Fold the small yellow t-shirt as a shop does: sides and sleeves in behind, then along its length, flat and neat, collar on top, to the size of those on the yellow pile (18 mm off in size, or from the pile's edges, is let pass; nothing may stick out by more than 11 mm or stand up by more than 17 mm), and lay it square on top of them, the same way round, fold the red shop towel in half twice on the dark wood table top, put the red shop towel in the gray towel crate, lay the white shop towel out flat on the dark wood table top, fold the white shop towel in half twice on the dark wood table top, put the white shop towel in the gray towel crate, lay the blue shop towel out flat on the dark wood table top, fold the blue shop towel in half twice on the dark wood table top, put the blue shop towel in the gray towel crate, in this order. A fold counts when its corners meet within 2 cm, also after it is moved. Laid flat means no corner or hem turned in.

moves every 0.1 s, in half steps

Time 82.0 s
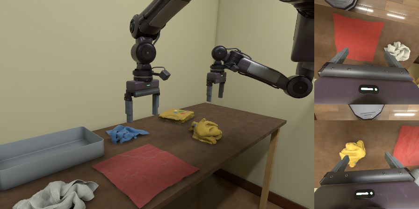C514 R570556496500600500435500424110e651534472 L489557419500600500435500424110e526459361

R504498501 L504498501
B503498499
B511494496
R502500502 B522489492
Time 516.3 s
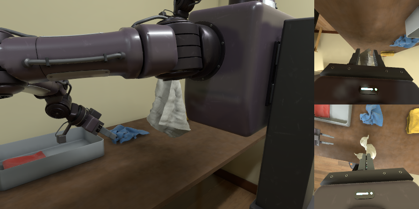C514 R512506474477597513550500587002e604441476 L459576426559564549436500577040e442506322

L537494517506510491504
L556492527509516485500
L568490536512520482507e483512548
L574490539512522482500
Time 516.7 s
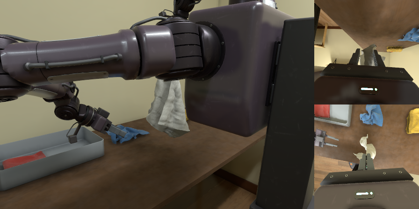C514 R512506473477597513550500587002e604441476 L470575432570555546445501583041e439509329

L574488537512524482508
L575488535512524480500
L573490534512522480500
L558492527509516485500
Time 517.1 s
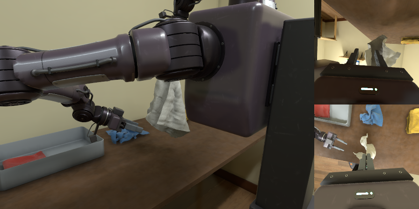C514 R512506474477597513550500586002e604441476 L486573440584540536461501592049e437514342

L541492518506512489500
L523494508
hold
L502500498500500500500
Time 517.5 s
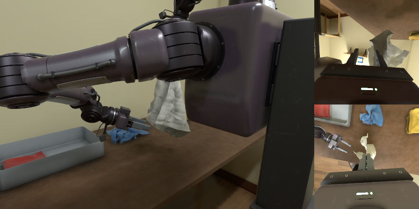C514 R512506474477597513550500587002e604441476 L491572443588534532466500594049e437516346

L500500498
hold
hold
hold
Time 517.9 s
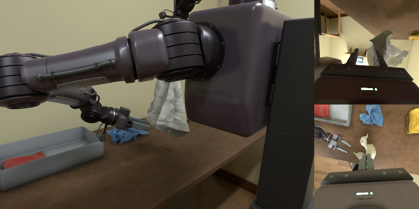C514 R512506474477597513550500587002e604441476 L491572443588534532466500594049e437516346

hold
hold
hold
hold
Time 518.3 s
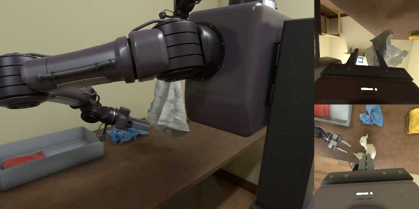C514 R512506474477597513550500587002e604441476 L491572443588534532466500594049e437516346

hold
hold
hold
hold
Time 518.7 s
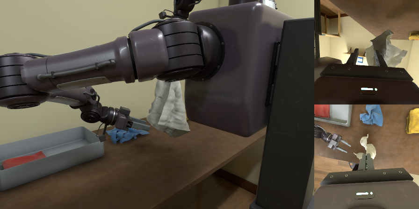C514 R512506474477597513550500587002e604441476 L491572443588534532466500594049e437516346

hold
hold
L512498502501500496500
L523498507504502491497
L535500509507502485500
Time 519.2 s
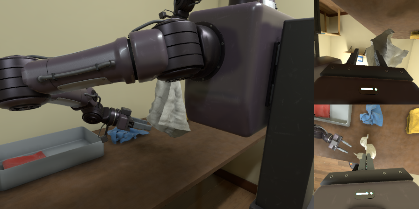C514 R512506474477597513550500587002e604441476 L493572443590531532466500594049e437517347

L542498512508502481500
L546498513506502481500
L546498513506504481495
L537498509507502485500
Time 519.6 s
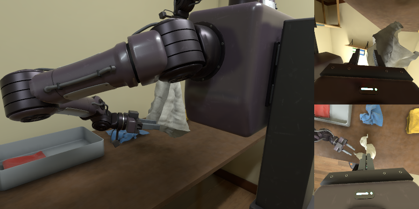C514 R512506474477597513550500586002e604441476 L503572446594516531469500595040e439524351

L527498507504500489500
hold
L506500499500500498500
hold
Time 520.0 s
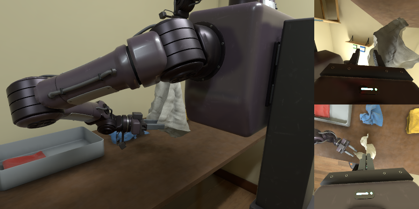C514 R512506474477597513550500587002e604441476 L506572447594510531469500595040e440527352

hold
L500498498
L500498498500500500460
hold
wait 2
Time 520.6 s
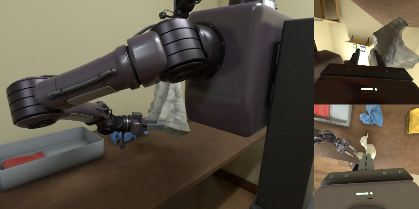C514 R512506474477597513550500587002e604441476 L506572447595510531469500595035e440527352

hold
hold
hold
hold
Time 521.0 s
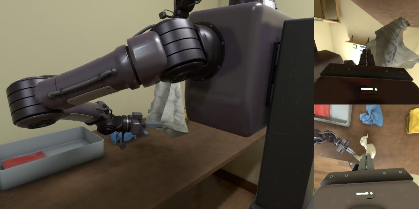C514 R512506474477597513550500587002e604441476 L506572447595510531469500595002e440527352

hold
hold
hold
hold
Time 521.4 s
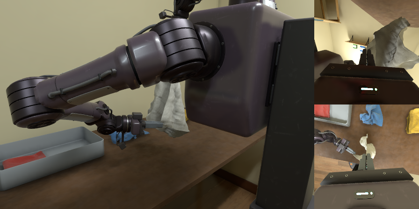C514 R512506474477597513550500587002e604441476 L506572447595510531469500595002e440527352

hold
hold
hold
hold
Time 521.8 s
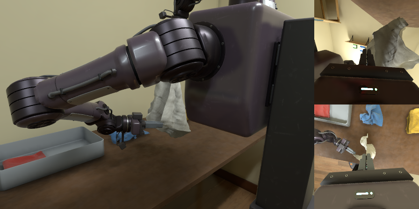C514 R512506474477597513550500587002e604441476 L506572447595510531469500595002e440527352

hold
hold
R504500501498506498500 L498496498499498504500
R507500505497512495500 L494490497498496508500
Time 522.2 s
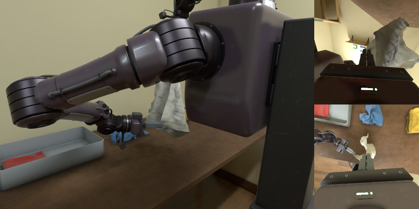C514 R512507474478597513552501586002e603441476 L506572447594511531468500595002e440527351

R510500510495520495500 L489484494496494511500
R512500512495528495500 L485482493493494513500
R513500515493530493500 L483478493495492515500e492470478
R513502517493530493500 L483478495495492515500e491466482
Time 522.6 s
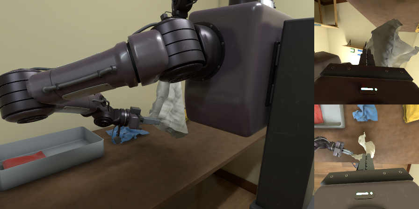C514 R514507477485598512567501574002e601440475 L502568446591522535464500593002e439522346

R513502515493530493500 L482478497493492515500e496474481
R513502515493530493500 L484476497493492515500e498480481
R515502517493530493500 L484476497495492515500e497478485
R513502517493530493500e483492493 L484474499495492515500
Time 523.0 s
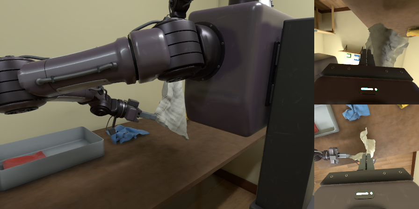C514 R517507481493599509582501557002e598440475 L498563446586533540458500591002e438516342

R513504517491530494500e490490488 L484474499493492515500
R513504517491530496500e494498497 L482474499491492515500
R513504519490530498500e496506509 L484472499491494515500
R513506519488530500500e497512516 L482470501491492517500
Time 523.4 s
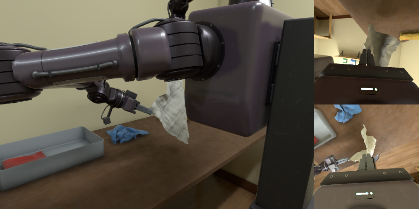C514 R519509485497600502593501537002e597439475 L494558445579545542453500588002e437511339

R514508521488530498500e497512516 L482470501489492516500
R514510521488528498500e497512516 L482470501489492516500
R513510519488528498500e497512516 L481468502491492517500
R513512519488530498500e498508510 L479468502491494517500
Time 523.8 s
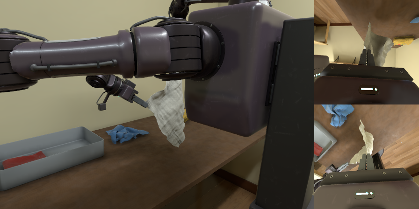C514 R521511489498600493599503516002e597442478 L489551446570558543447501585002e437506339

R510512520488530498500e499504504 L481468502491494515500
R510510520488530500500e498506508 L481468504491492515500
R508510520488528500500 L480468506491492517500
R506512520488528498500 L480468508489492516500
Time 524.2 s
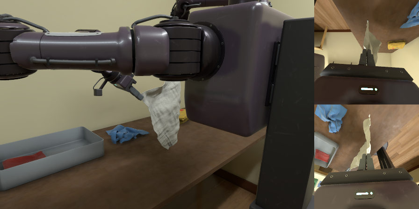C514 R523513494497599484600502493002e598444480 L484544447560568542443500582002e436500342

R504512519490530498500 L482468511489492514500
R502512519490530500500 L480468510489492514500
R500510520491530504500 L479468512489492516500
R500512520491530504500 L479466514489492516500
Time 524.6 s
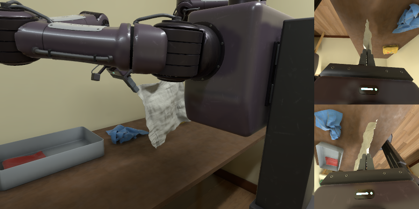C514 R523516499493597478596501471002e600448485 L479537450549578539438500578002e436494349

R498512522493530505500 L479466514487494514500
R493512523493530505500 L477468516487494514500e508448542
R491512525493532505500 L476468518489492514500e515436540
R489512524491532504500 L474466519489492514500e519436540
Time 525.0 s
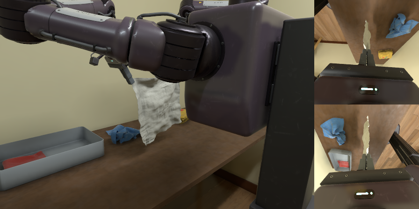C514 R521519505484595475586501449002e603454489 L474530454539586534434501575002e437483357

R489512524491530506500 L474468519487492514500e524434543
R489512524493528505500 L472468519489492514500e529436542
R490510518495524503500 L479472516491494513500e526450536
R492508511495518503500 L484480511494496509500e521466528
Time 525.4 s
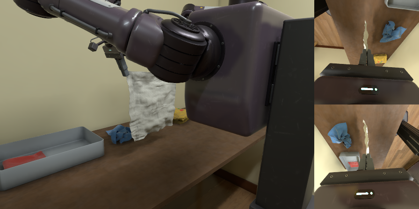C514 R519522510475593473574500432002e605459492 L468524459528592528430500571002e443470365

R495502505 L491490504497498504500e513482519
hold
hold
hold
